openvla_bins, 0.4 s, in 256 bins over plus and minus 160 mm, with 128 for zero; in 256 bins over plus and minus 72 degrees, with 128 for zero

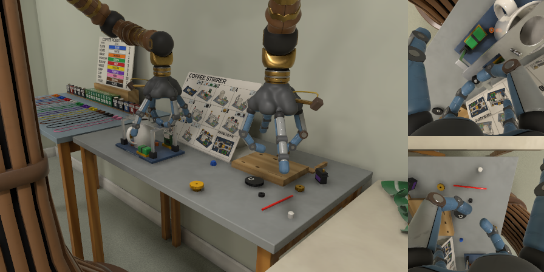R 173 41 852, -1 95 31, -100 -1 1, 30, tips 0 -25 163, 146 0 158, 0 25 163, -146 0 158. L -143 -34 1178, -1 95 31, -69 -23 69, 14, tips 0 16 161, 121 0 174, 0 -17 161, -121 0 175. Base. Camera 452, 1 -95 -31

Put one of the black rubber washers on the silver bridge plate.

127 134 132 128 147 134 39 128 128 128 128 128 128 128 128 128 128 128 128 127 128 128 128 128 128 15 128 128 128 128 128 128 128 126 130 128 128 128 128 128 128
